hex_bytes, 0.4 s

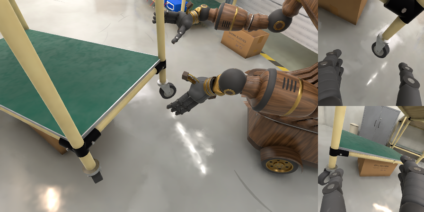R 50 363 842, -81 13 -58, -58 -38 72, 126, tips 0 -75 145, 23 74 147, 0 74 147, -23 74 147. L 117 487 542, -48 70 52, 40 -36 85, 126, tips 0 76 145, 23 -74 146, 0 -74 147, -23 -74 147. Camera 743, 4 72 69, 100 -6 0

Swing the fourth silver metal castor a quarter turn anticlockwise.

80080080080080080000080080080080080080080080080080080080070D71CA4C80B80A689000800800800800800800800800800800800800
